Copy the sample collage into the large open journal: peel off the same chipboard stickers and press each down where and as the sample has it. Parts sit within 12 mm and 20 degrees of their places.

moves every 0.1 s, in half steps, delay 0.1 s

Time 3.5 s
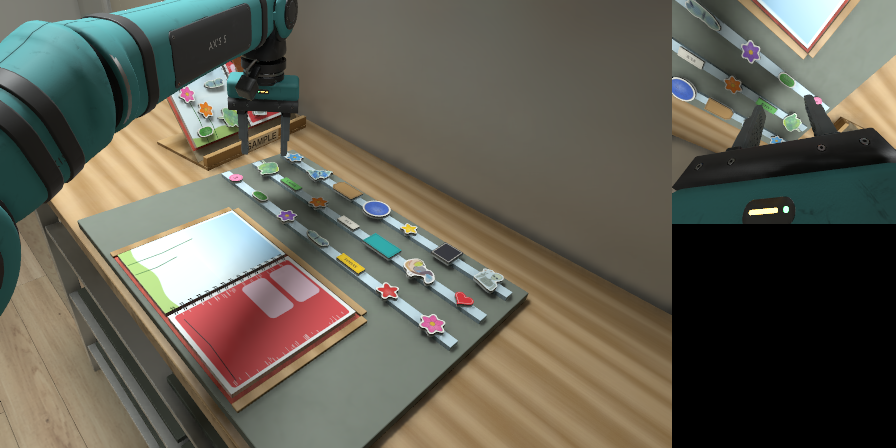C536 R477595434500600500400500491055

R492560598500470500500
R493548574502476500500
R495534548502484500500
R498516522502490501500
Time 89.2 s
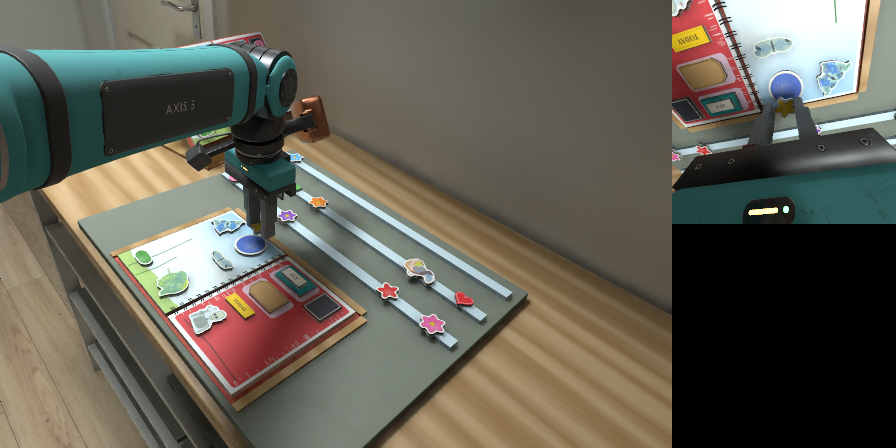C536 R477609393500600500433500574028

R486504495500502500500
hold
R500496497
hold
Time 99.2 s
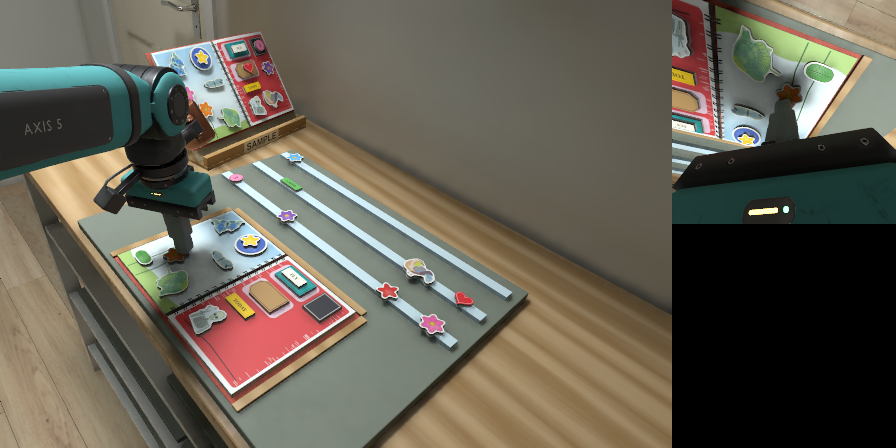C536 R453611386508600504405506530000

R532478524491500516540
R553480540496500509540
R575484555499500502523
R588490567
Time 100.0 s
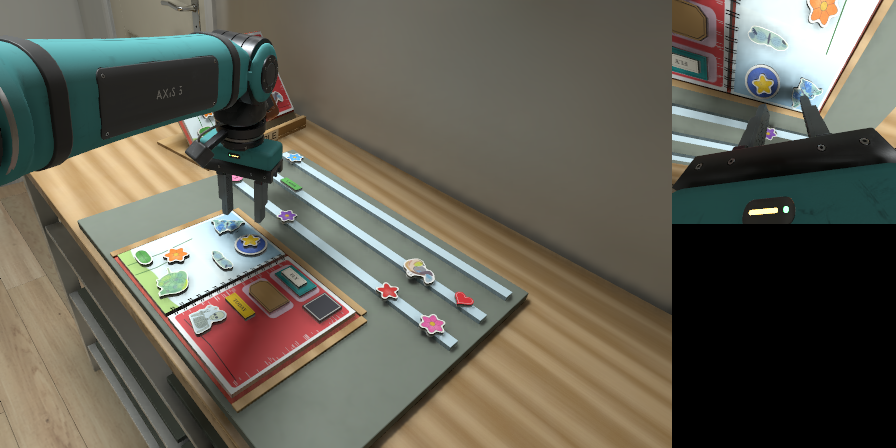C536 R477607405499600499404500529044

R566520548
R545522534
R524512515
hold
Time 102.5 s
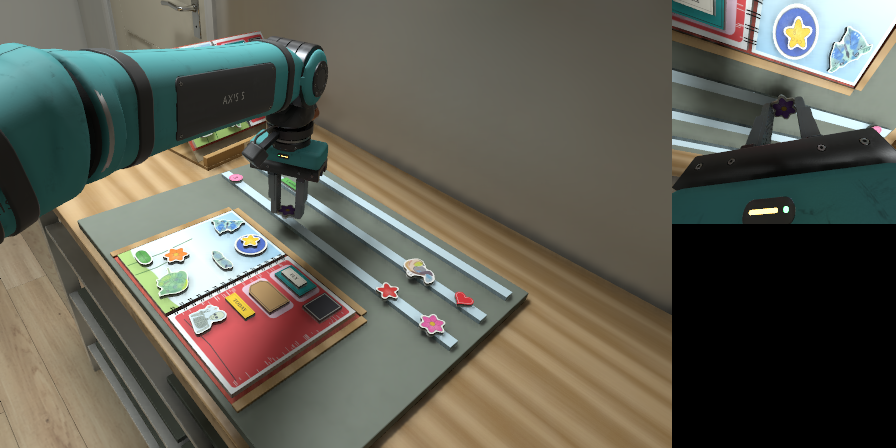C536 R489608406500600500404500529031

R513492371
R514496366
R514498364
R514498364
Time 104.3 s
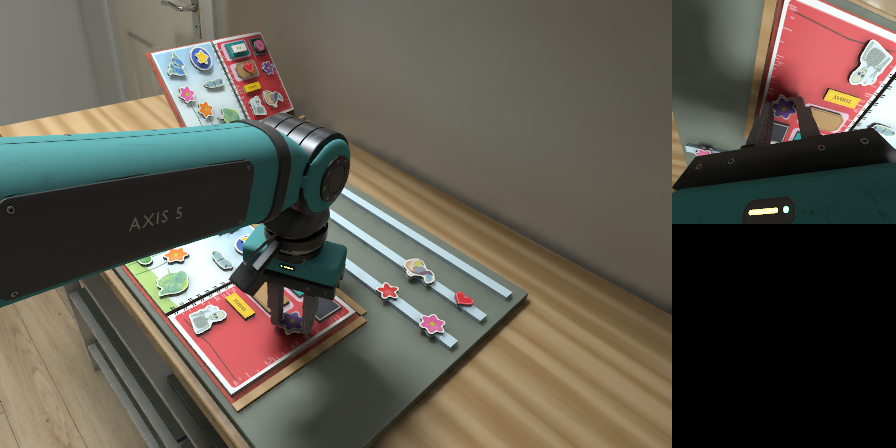C536 R495614352500600500405500530031

R499504498500500500507
R499500498
R499486498
R499474496499500498500
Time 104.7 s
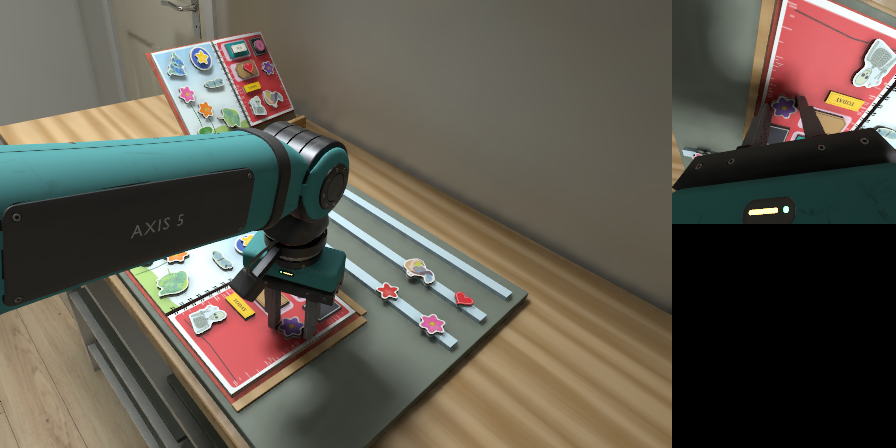C536 R495615351500600500405500530038

R504474486490500495500
R510486478482500491462
R511498482484500491500
R505502490492500495500
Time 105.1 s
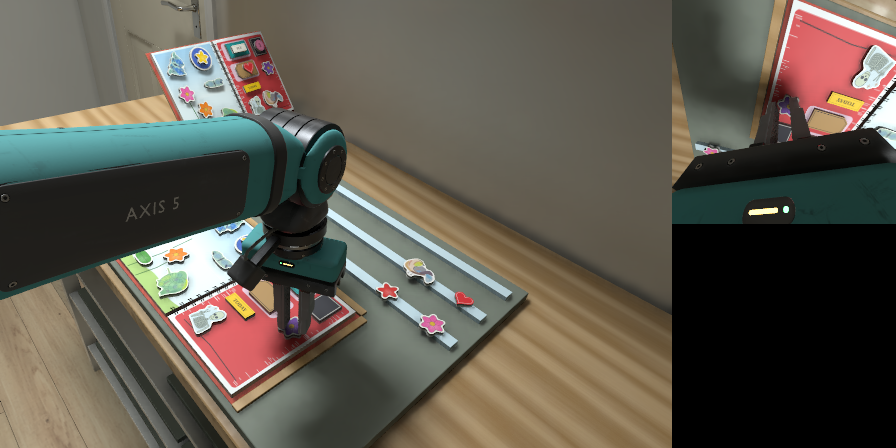C536 R496612349504600494405505530006

R500502496
R499504498
R499506498
R499506498
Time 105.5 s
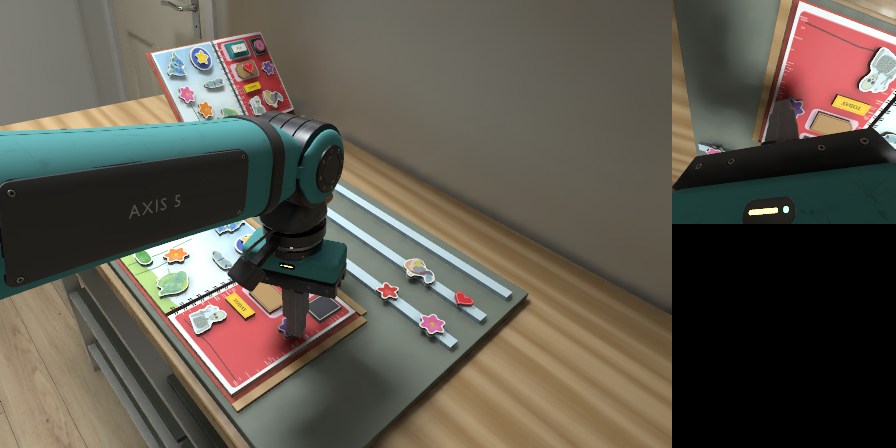C536 R497613349505599491405507530000

R499504498
R499504498
R499504498
R499506498
hold
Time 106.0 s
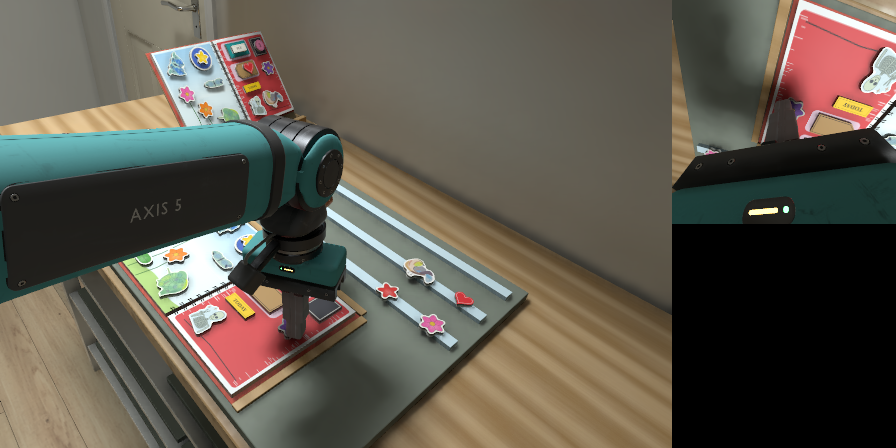C536 R497614349505600492405507530000

hold
R499488498
R499472498501500502500
R507466501509500505500
R518472505517500508540
R542478508516500506540
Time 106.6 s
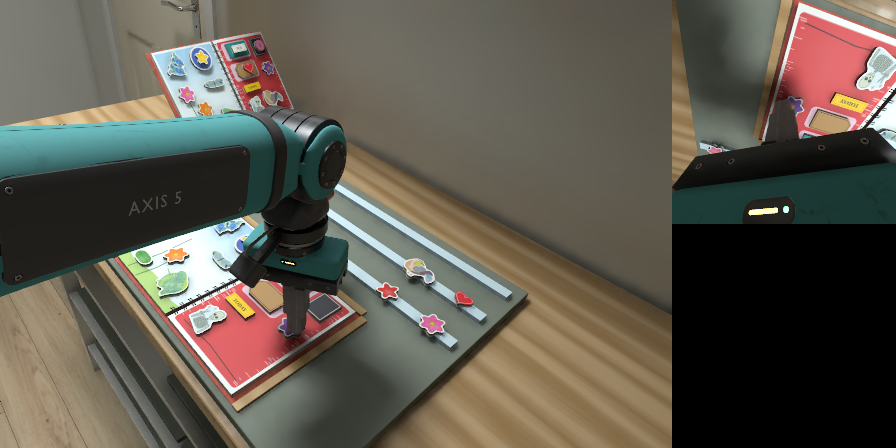C536 R497610349503600495405505530000

R567480509510500505540
R595484513503500501523
R612490516
R620496516
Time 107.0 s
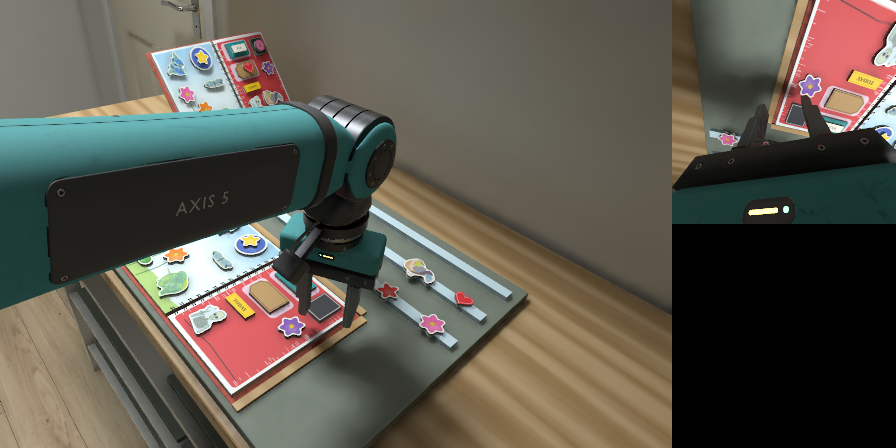C536 R508607351500600501405500530046

R620498517
R614506516
R605514515
R581520510
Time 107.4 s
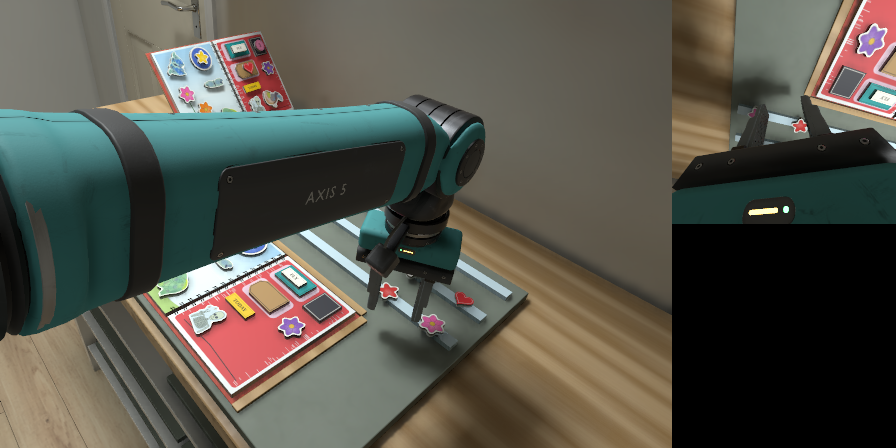C536 R533607355500600500405500530046

R556520505
R528512502
hold
R500500500
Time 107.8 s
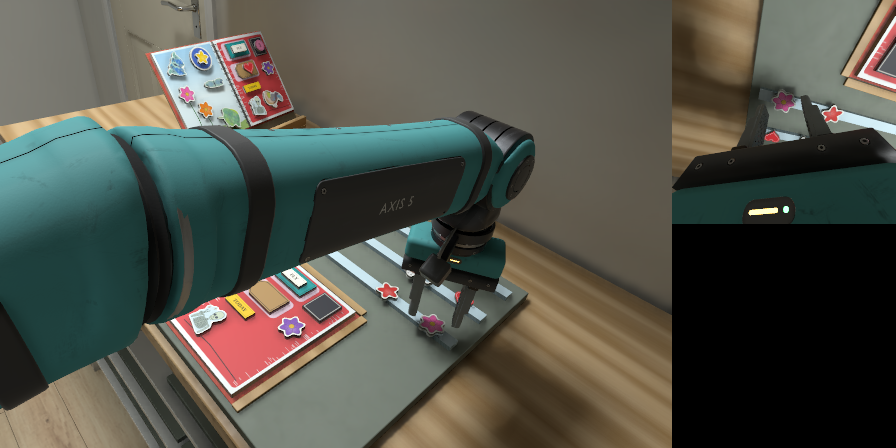C536 R543611356500600500405500530046

hold
hold
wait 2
R496498499
hold
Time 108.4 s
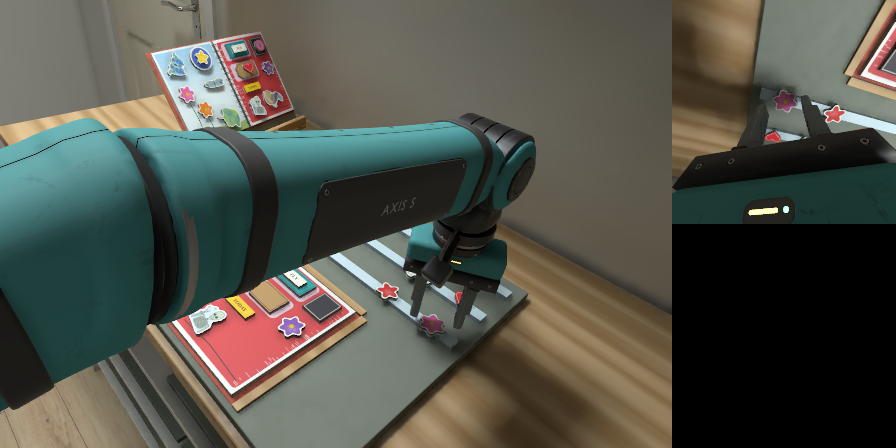C536 R543611356501600500405500530046

hold
hold
R498514501500498500500
R498530501501498502500
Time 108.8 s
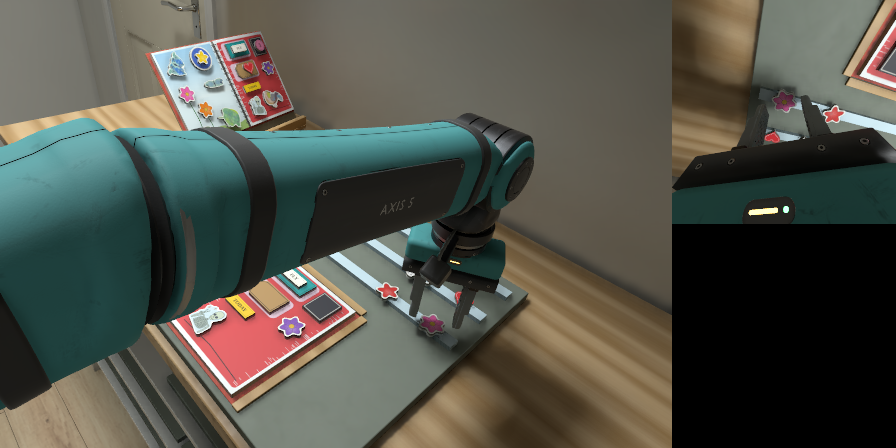C536 R542611356501600500405501530046

R498528501501498502500
R499512498500498500460
R498500499500500500460
R498496499500500500460
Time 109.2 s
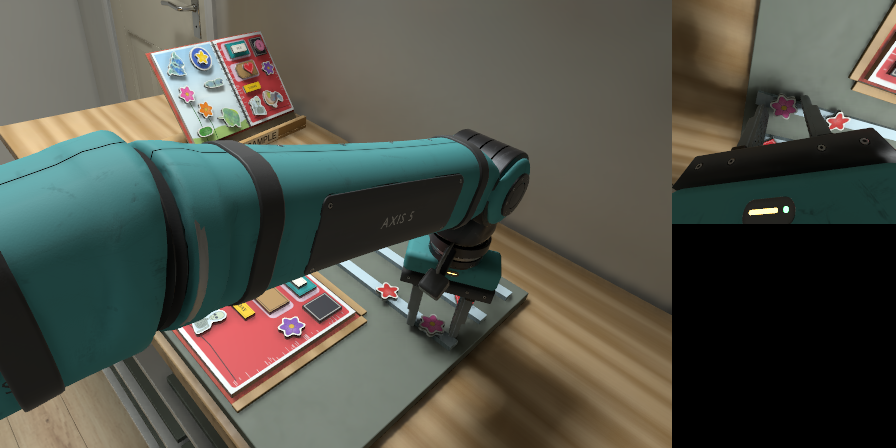C536 R542616356500600500404500529046

hold
R499498498500500500460
R498498499502500499490
R498496499502500499490
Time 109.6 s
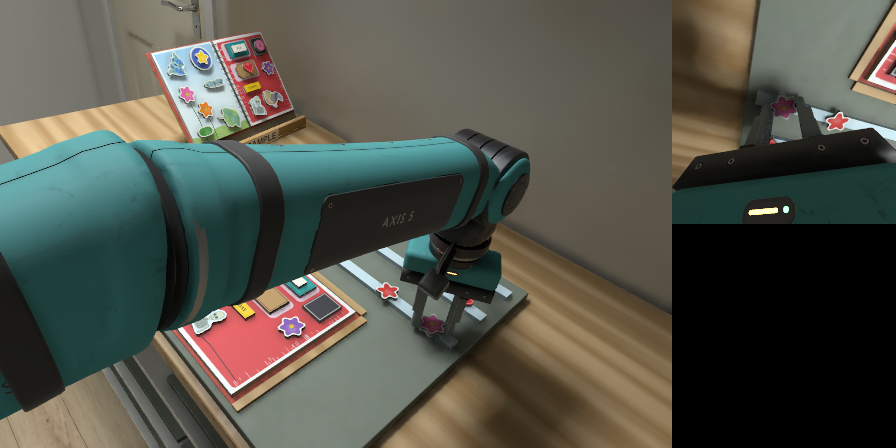C536 R542616356500600500404500529033

R498488499500500500490
R498478501
R490468503
R476462509
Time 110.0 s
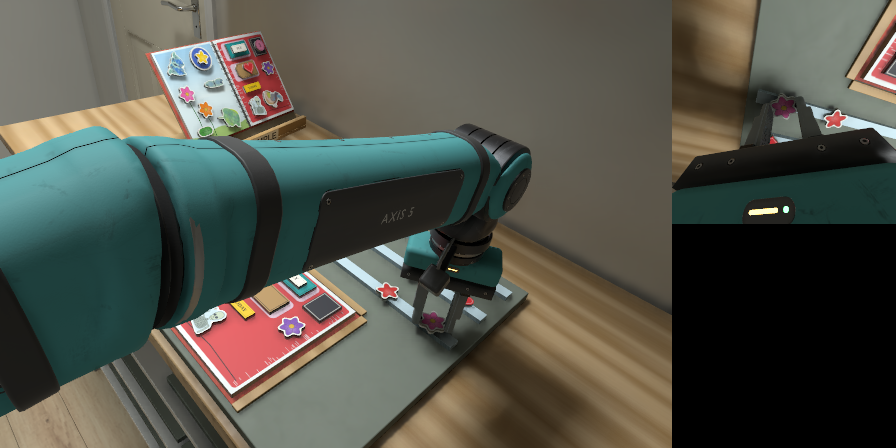C536 R542613357499600500404499529033

R448462520
R420468533
R392478545
R373488551
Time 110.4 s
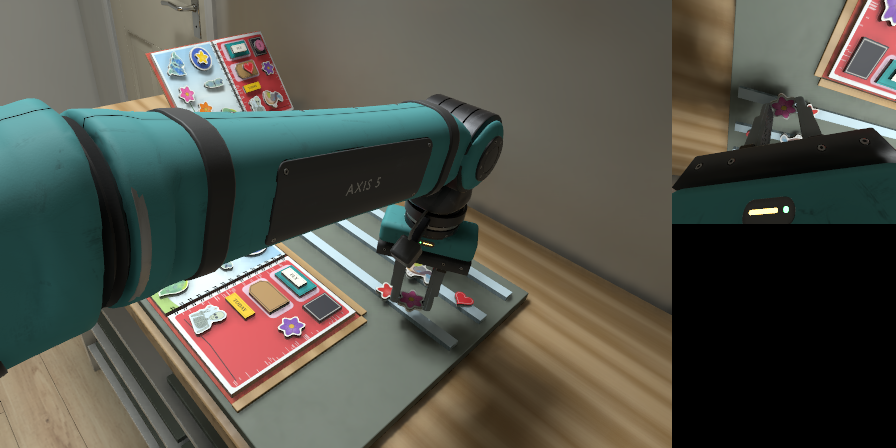C536 R529607362500600500404500529033

R362496556
R361498557
R361496557
R361498557
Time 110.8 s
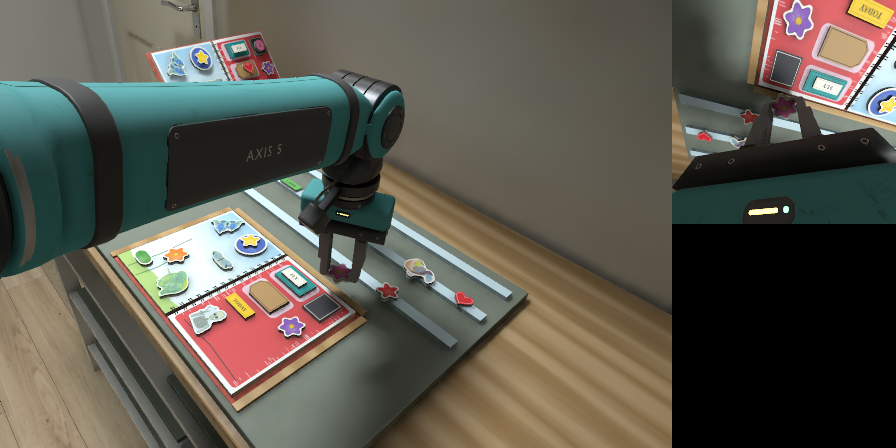C536 R504607373500600500404500529033

R361498557
R361498557
R361498559
R363498557
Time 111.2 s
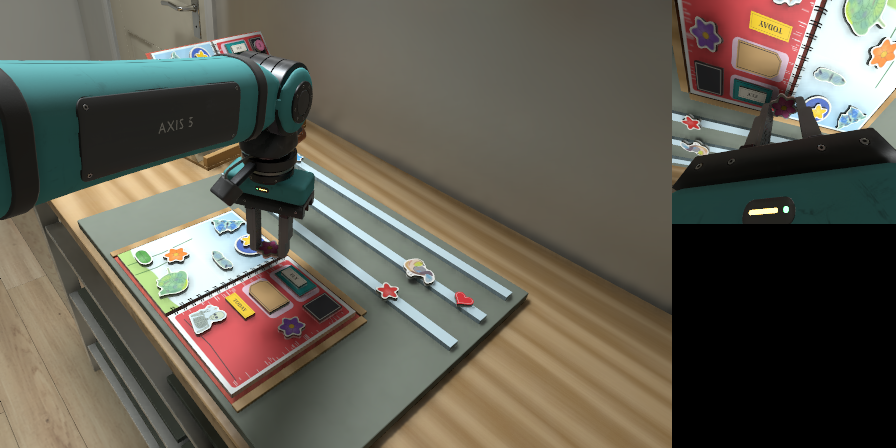C536 R478607384500600500404500529033

R370504554
R381512549
R407518539
R435518526
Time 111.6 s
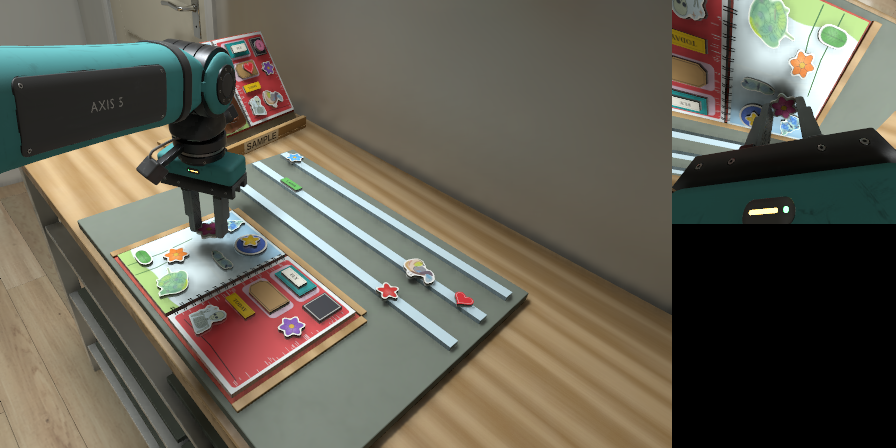C536 R456609393500600500404500529033

R466510512
hold
R498498499
hold
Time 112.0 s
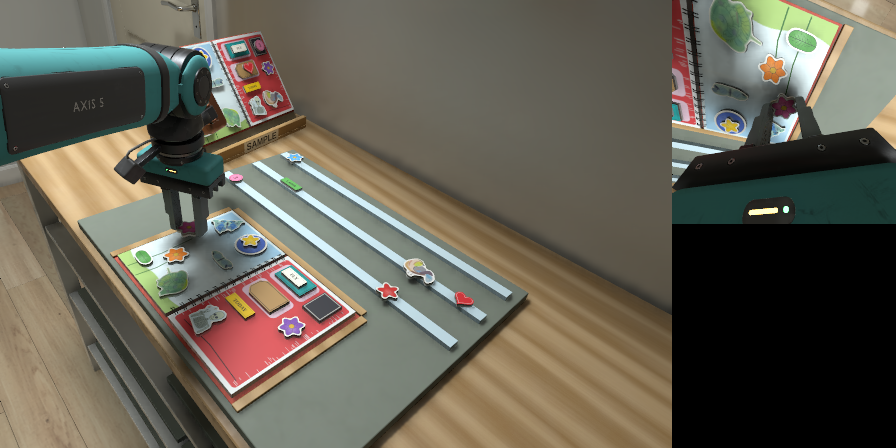C536 R452611395500600500404500529033

hold
hold
hold
R503496497
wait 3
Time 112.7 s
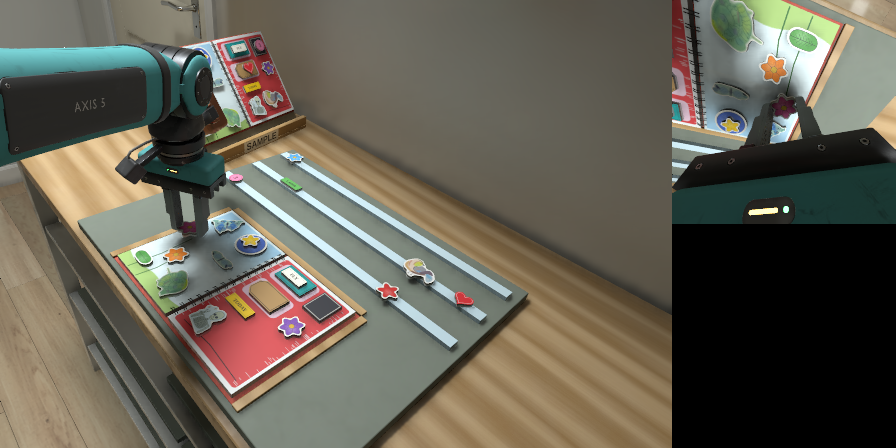C536 R452610395500600500404500529033

R500512500
R502526501
R502526501499500498500
R502514499499500498510
R499504496502500499507
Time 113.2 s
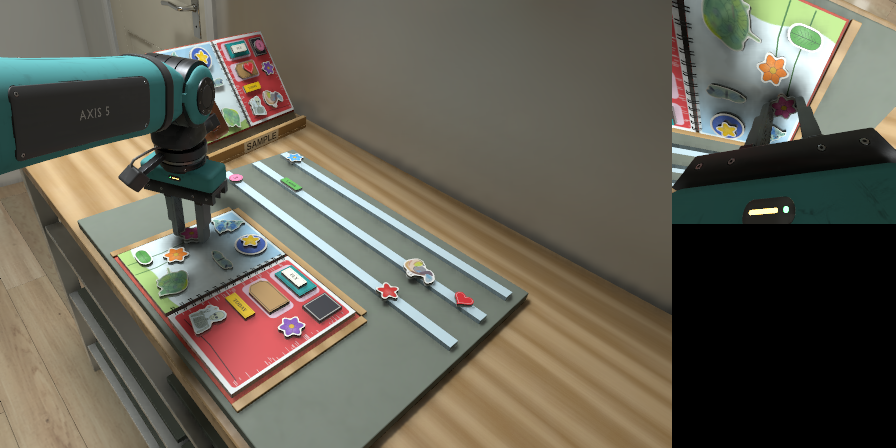C536 R453615395500600500404500529033

R499498496
R501486498
R502474499501500498500
R512476505505500490500
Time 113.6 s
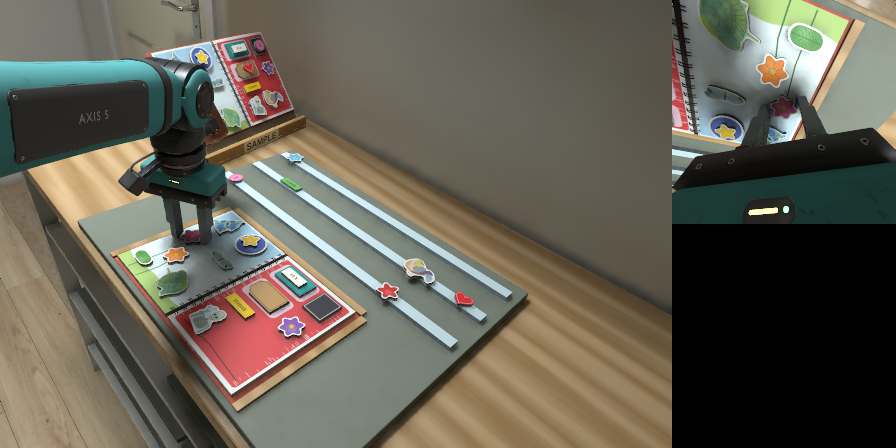C536 R453614395500600500404500529040

R519484507510500483460
R518496506509500485500
R511500502
R504502499
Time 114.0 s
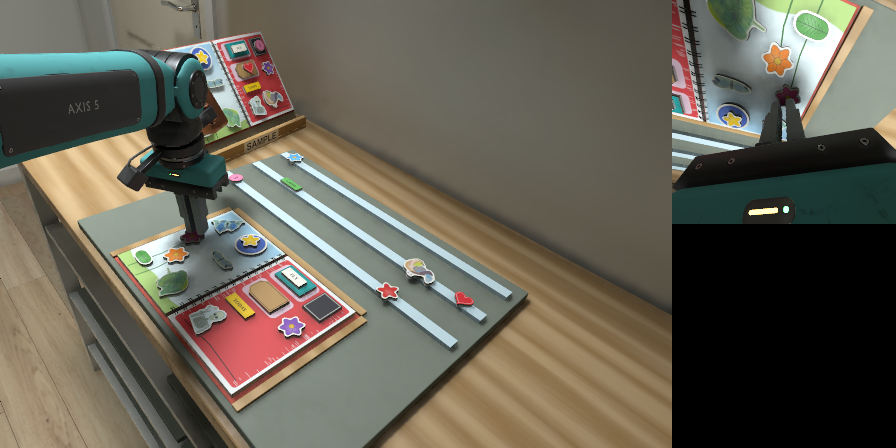C536 R455612397508600505405506529000

R502502498
R500504498
R500504498
R500504498
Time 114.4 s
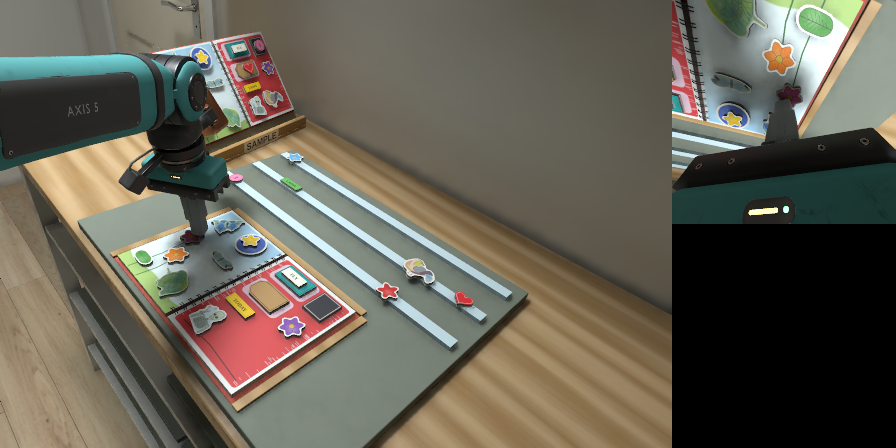C536 R456613397509600505405507529000

R499504496
R499504496
R501506496
hold
hold
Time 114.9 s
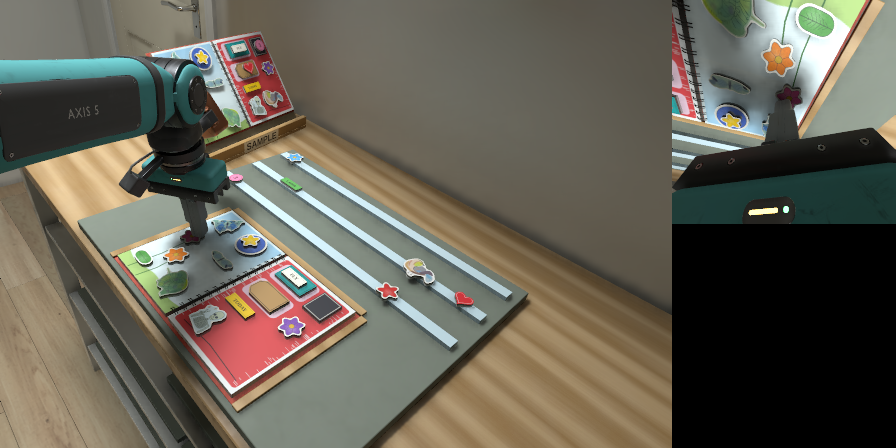C536 R456614397508599505405506529000

R499488496
R500472498498500500500
R499466504493500509500
R499470514491500516538
R504478540491500516500
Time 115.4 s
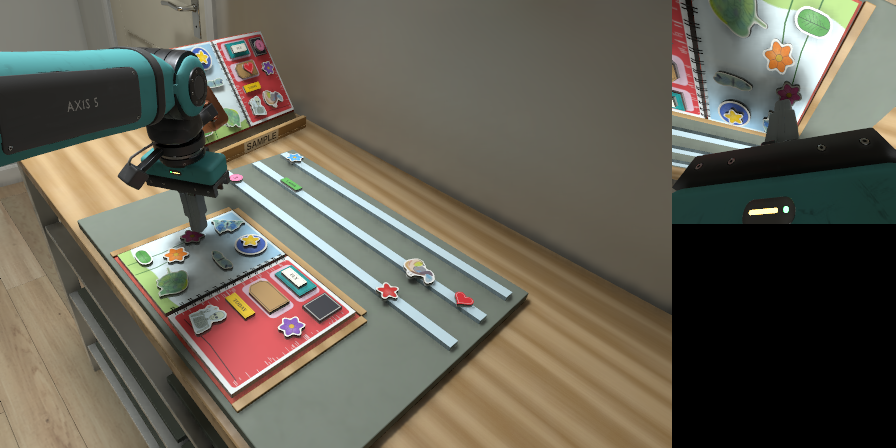C536 R455610397505600503404504529000

R508480568496498507500
R512484594
R516492610500498500500
R518496618500498500500
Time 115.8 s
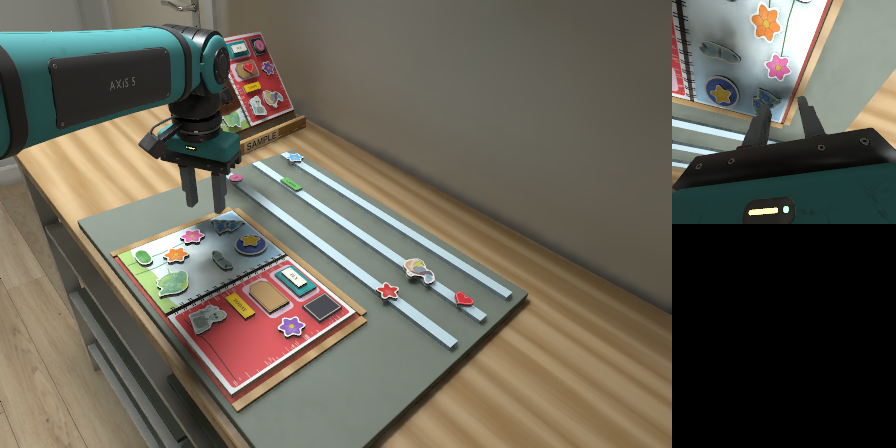C536 R457607411501600500404501528038

R518500620
R517506614502496499500
R516514604
R514520579
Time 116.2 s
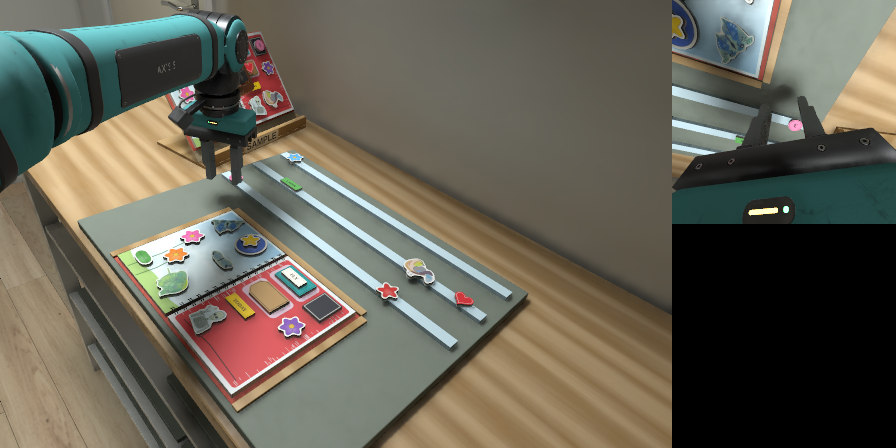C536 R460608433501600500404501526038

R508520554
R505512526
hold
hold
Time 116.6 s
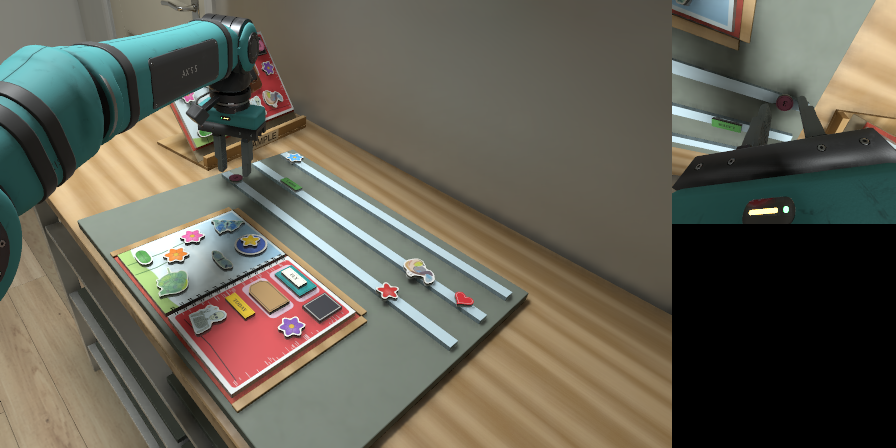C536 R462611443501600500403501526038

hold
hold
R500514500501502502500
R500528500
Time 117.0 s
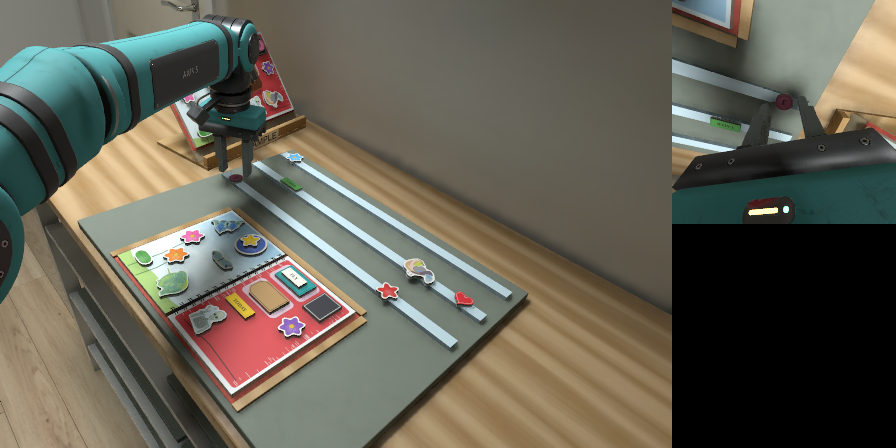C536 R462611443501600500403500526038

R500528500
R499512498500502500462
hold
hold
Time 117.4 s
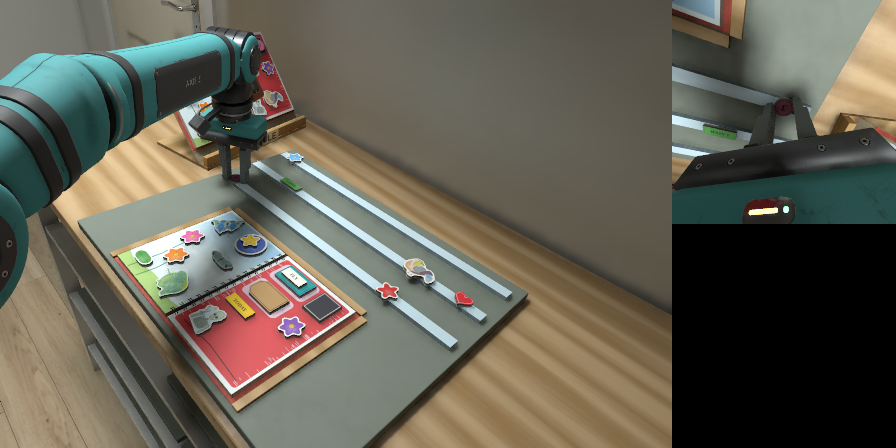C536 R462616443500600500404500528025

hold
R501494498
R501486498
R501476496
R505466488
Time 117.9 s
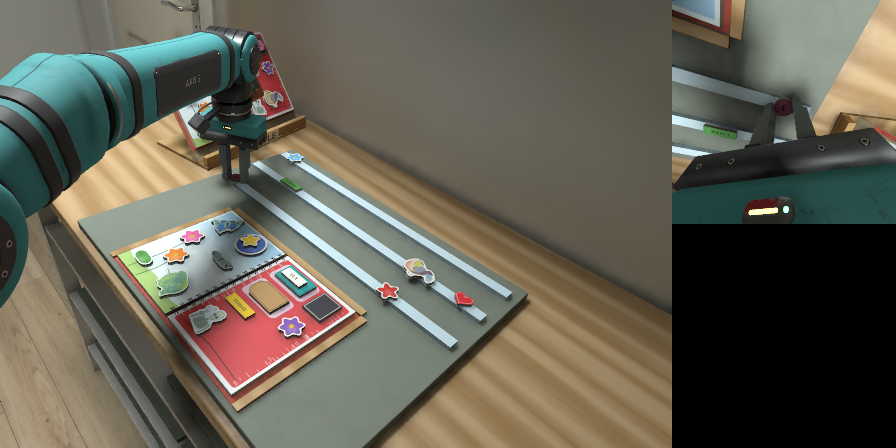C536 R462615443500600500404500528024

R512460476
R524456452
R537456425
R551470400
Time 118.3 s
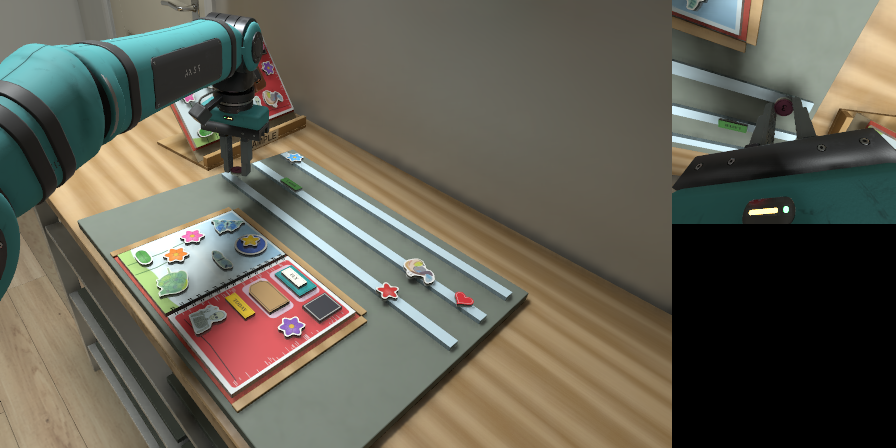C536 R465608438500600500404500528024

R560484383
R565494374
R566496371
R564496372
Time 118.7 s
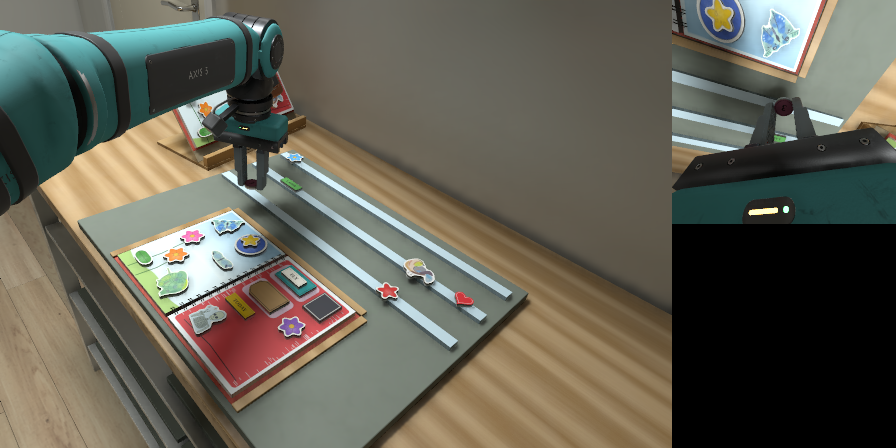C536 R476606417500600501404499528024

R566498374
R567498374
R566498372
R564496372
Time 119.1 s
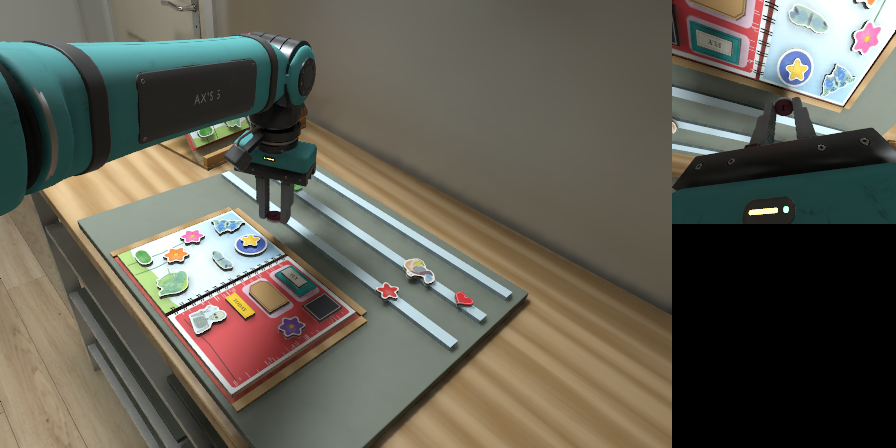C536 R488606394500600501404499528024

R565496374
R562504379498502501500
R557512389
R544516415
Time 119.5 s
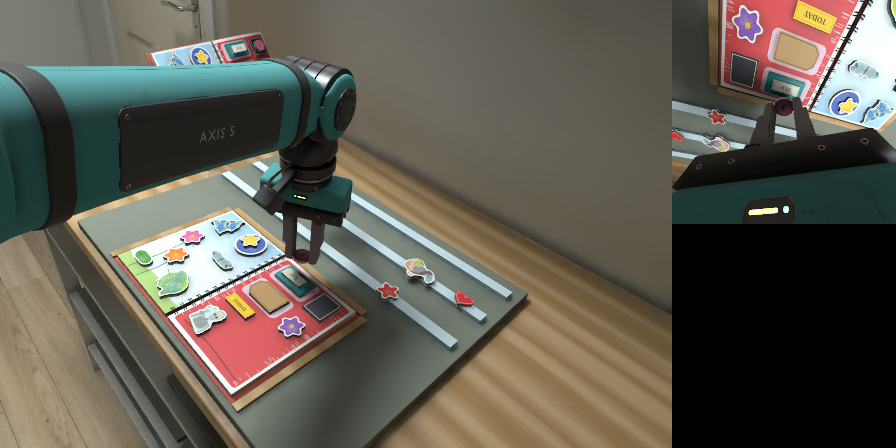C536 R500606371499600500404499528024

R530516441499500498500
R516512468
hold
hold
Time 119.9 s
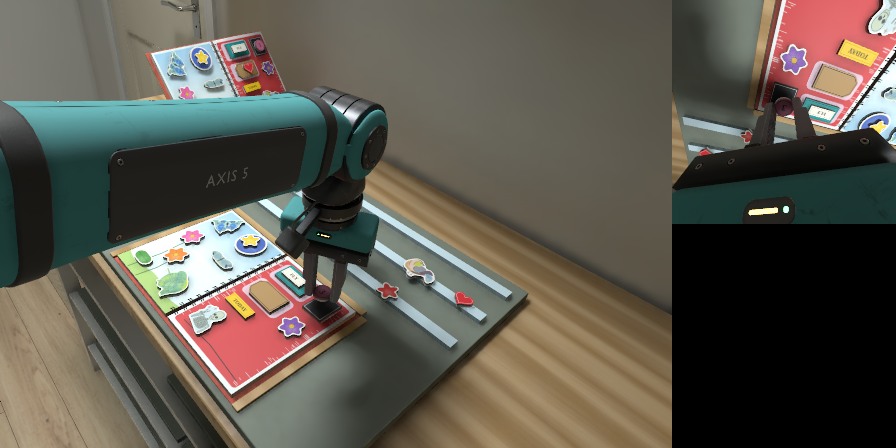C536 R505609361500600500404500528024

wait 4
R498498499
hold
hold
hold
R498510501
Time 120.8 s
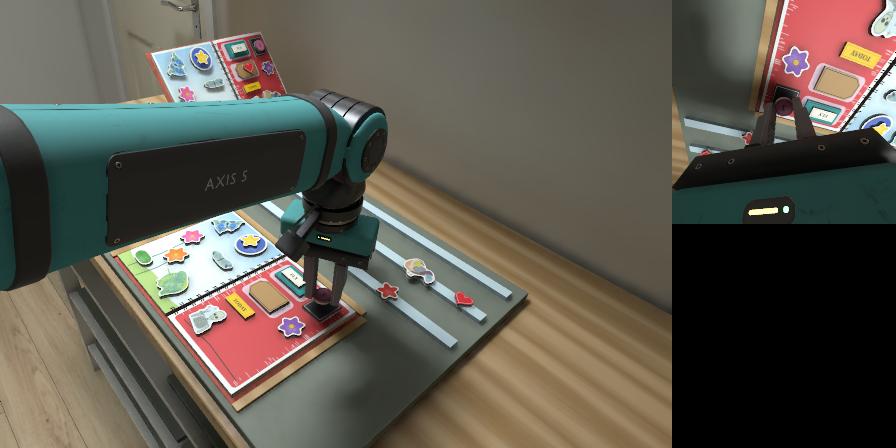C536 R505609361500600500404500528024

R498522501
R498522501
R499512498500500500510
R499502498500500500507
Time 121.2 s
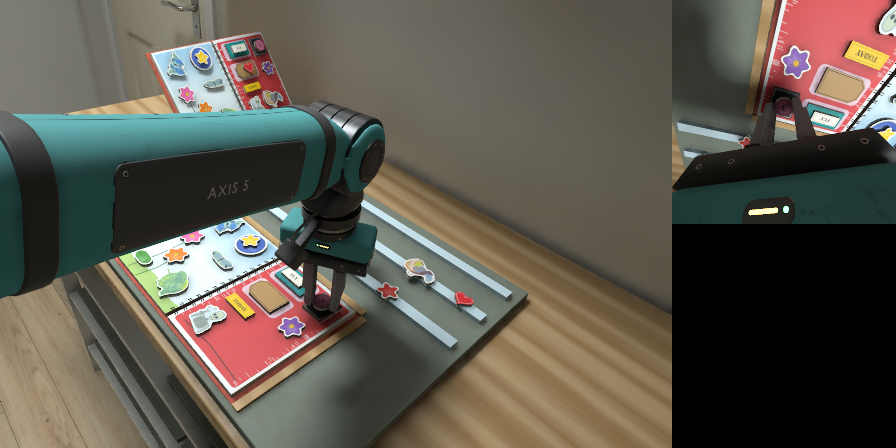C536 R505613361500600500404500528034

hold
R499486498
R499474498501500498500
R509474503505500490500
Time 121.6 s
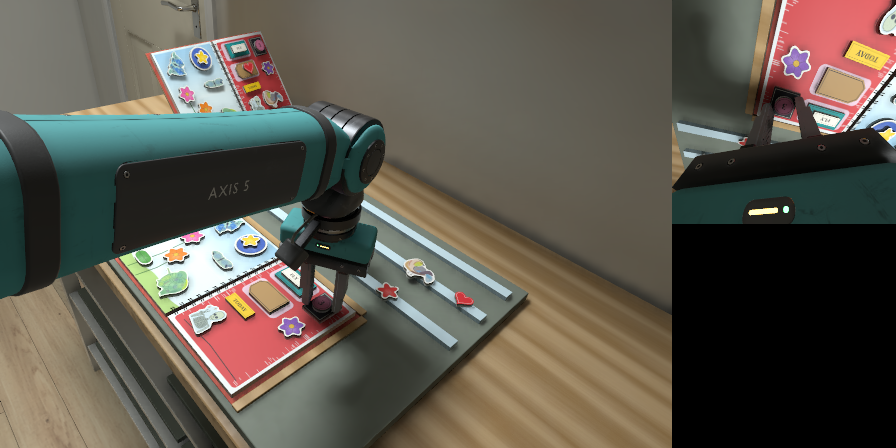C536 R505612361500600500404500528031

R519486509509500483469
R517500510508500485500
R509506504
R502508500
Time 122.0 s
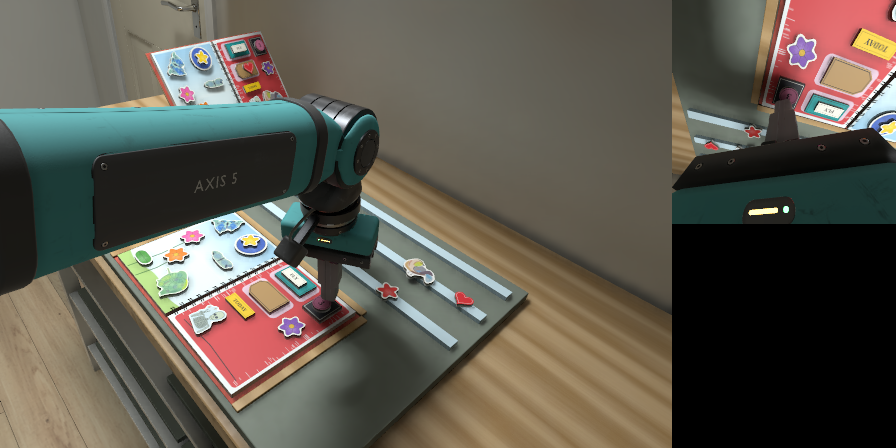C536 R507611363508600504404506529000

R500506498502500498500
R500504498
R500504498
R500504498
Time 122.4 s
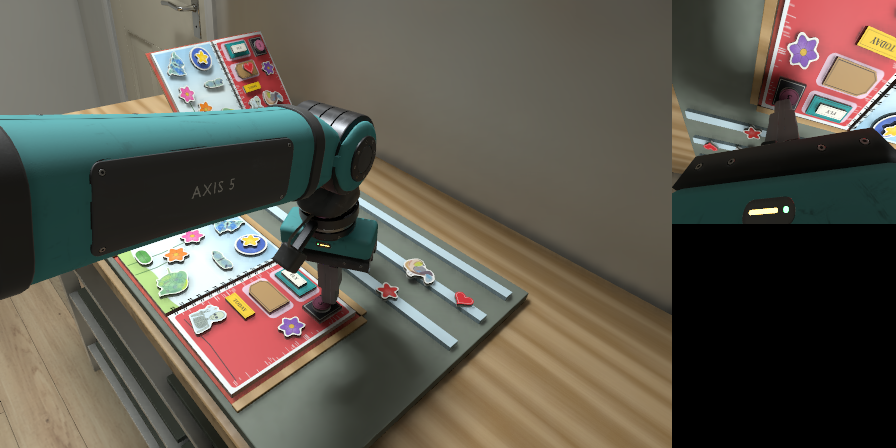C536 R507612363509599505404507529000

R500504498
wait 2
R500488498
R500472498498500502500
R506466497493498509500
R518470499491496516538
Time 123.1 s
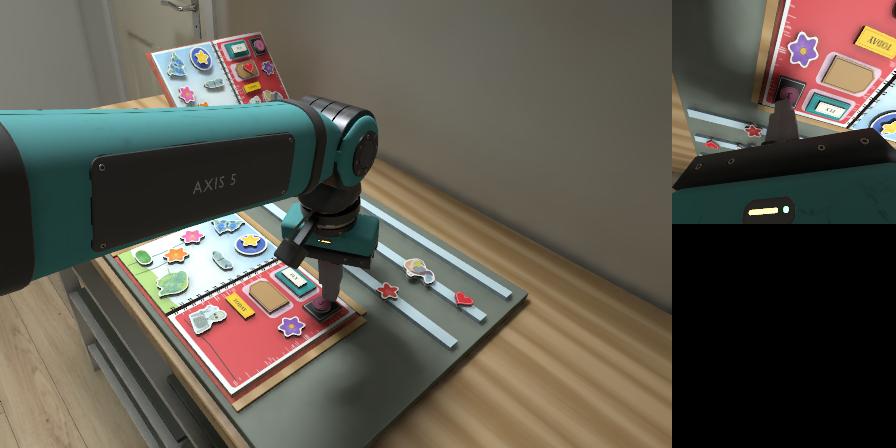C536 R508609363507600504404506528000

R545478503491494516500
R572480508496490509500
R600484512499488502500
R619490513500486500500
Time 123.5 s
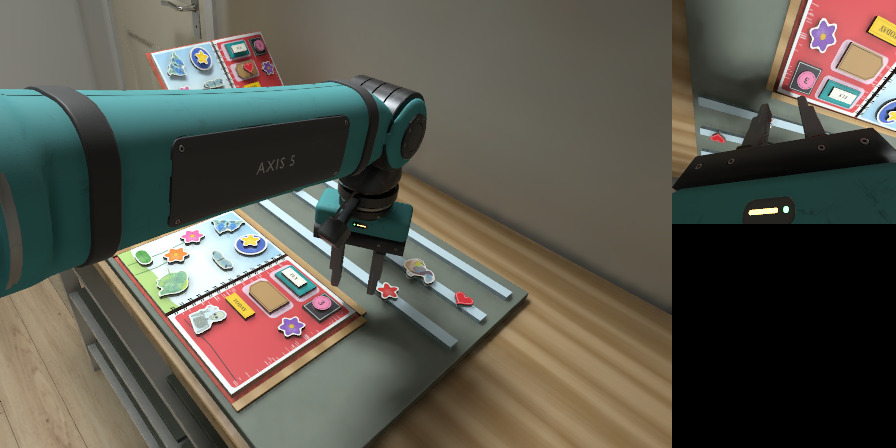C536 R520605364500600500403500523038

R631496515500484500500
R632502515500484500500
R623510516500484498500
R611520513500486498500
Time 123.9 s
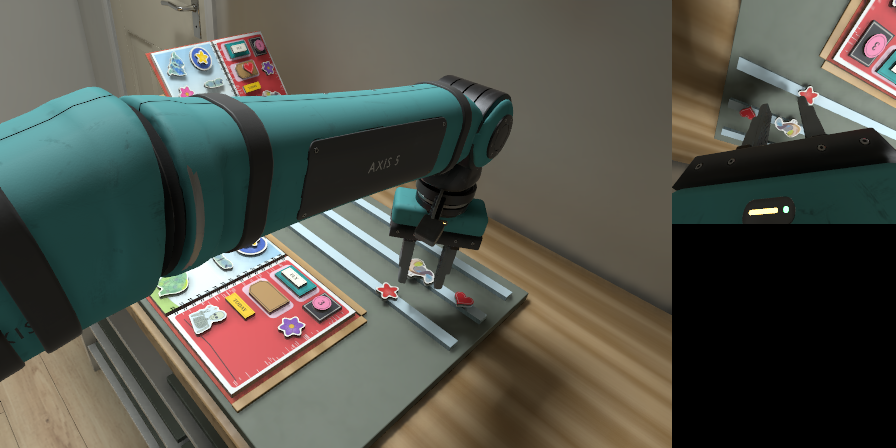C536 R544606368499600500401499513038

R588528511500488498500
R561528507
R530518503
hold
